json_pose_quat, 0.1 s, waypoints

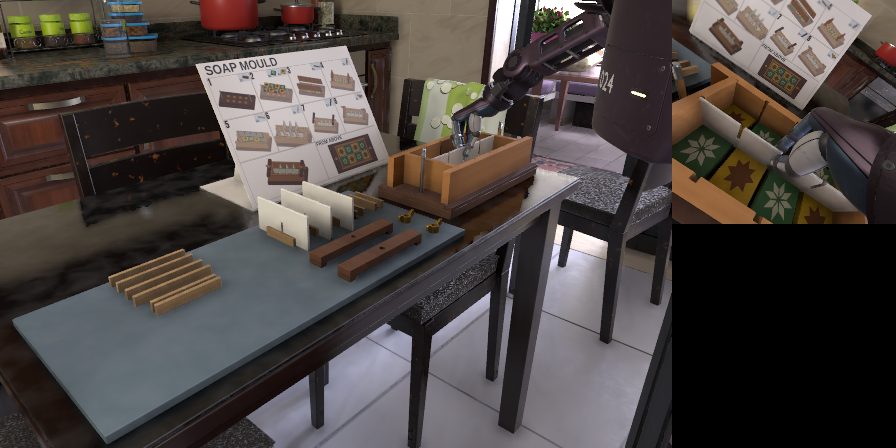R 132 -618 839, 11 17 -98, 77 -64 -3, 0, tips 14 29 105, 18 42 105, 2 42 104, -10 42 102, -24 41 92. Base. Camera 349 471 1166, 4 -91 -42, -100 -4 -1
{"arm": {"position": [0.132, -0.618, 0.839], "rotation": [0.057, -0.902, -0.418, -0.086], "gripper": 0.000, "thumb": [0.014, 0.029, 0.105], "index": [0.018, 0.042, 0.105], "middle": [0.002, 0.042, 0.104], "ring": [-0.010, 0.042, 0.102], "little": [-0.024, 0.041, 0.092]}, "base": [0.000, 0.000, 0.000]}

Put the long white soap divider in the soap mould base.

{"arm": {"rotation": [0.060, -0.902, -0.418, -0.088], "gripper": 0.008, "thumb": [0.014, 0.025, 0.104], "index": [0.018, 0.048, 0.105], "middle": [0.001, 0.048, 0.104], "ring": [-0.011, 0.046, 0.102], "little": [-0.024, 0.046, 0.092]}}
